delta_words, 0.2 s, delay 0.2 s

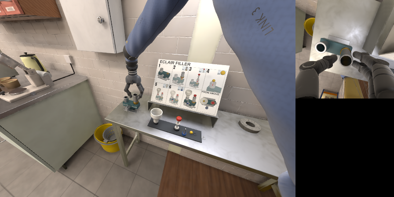R -101 425 655, 1 100 0, 99 -1 -14, 43, tips 0 -33 177, 15 33 178, -15 32 178. Camera 563, 0 57 82, 100 0 0

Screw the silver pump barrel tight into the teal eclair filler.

R right 2 down 1 near 2 ccw 45 open 1t500500500m500500500
